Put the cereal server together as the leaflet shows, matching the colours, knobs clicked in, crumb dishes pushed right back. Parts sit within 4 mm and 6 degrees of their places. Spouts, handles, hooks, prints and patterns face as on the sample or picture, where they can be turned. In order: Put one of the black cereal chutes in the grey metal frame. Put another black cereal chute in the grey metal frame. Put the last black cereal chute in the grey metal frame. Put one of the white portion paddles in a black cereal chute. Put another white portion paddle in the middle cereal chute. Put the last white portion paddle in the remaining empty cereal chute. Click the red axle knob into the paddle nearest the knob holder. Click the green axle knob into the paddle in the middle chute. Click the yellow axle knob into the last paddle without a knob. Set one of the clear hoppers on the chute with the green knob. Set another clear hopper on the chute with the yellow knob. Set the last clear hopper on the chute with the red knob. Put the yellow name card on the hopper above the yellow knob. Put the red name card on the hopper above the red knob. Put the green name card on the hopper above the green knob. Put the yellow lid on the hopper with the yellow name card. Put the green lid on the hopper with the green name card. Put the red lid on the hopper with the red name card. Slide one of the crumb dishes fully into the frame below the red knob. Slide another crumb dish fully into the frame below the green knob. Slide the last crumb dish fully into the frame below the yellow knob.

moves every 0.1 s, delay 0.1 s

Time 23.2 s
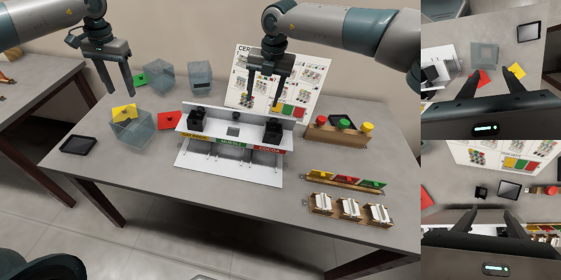C549 R542614398504600507591499460078e584540323 L425602394500600500403500523067e372542327

R486552526
R492541514
R497525505
R500512501
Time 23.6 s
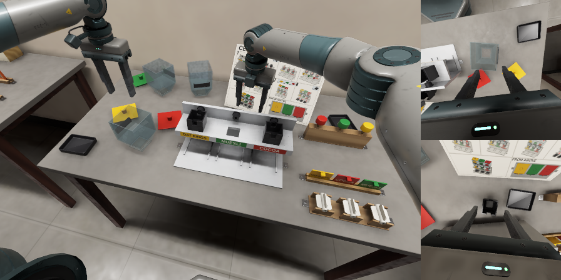C549 R537630406505599510589500455078e574550325 L425602394500600500403500523067e372541327

hold
hold
hold
hold
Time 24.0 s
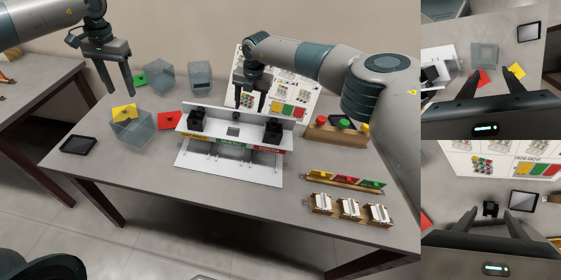C549 R537632407506599511589500455078e574551325 L425602394500600500403500523067e372542327

hold
hold
R502499498
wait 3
R500500498
R500508498
